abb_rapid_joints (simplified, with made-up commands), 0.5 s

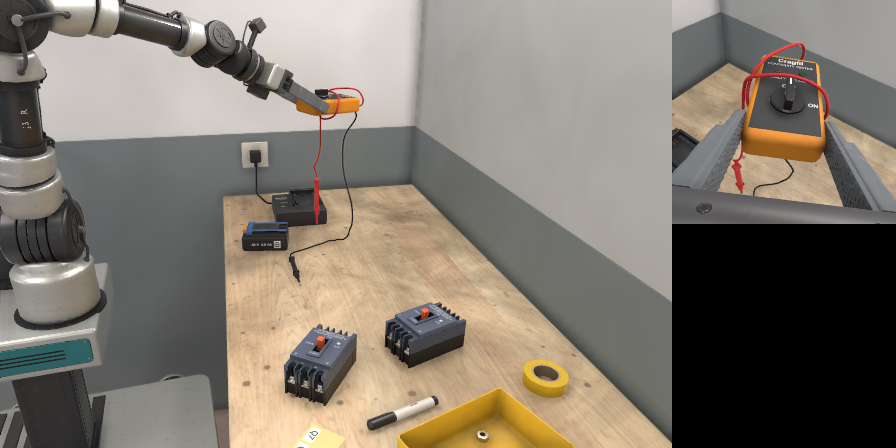R joints -82 -10 -55 112 145 -17 31, 565 211 382, 80 31 -51, 36 -93 0, 76. Torso joints 196. Camera 258 -973 617, 27 88 -40, 96 -29 0
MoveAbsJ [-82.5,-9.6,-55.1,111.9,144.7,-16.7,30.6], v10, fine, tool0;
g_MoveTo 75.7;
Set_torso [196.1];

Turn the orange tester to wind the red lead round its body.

MoveAbsJ [-53.6,-6.6,-36.0,120.8,107.7,-4.6,69.9], v300, fine, tool0;
g_MoveTo 65.7;
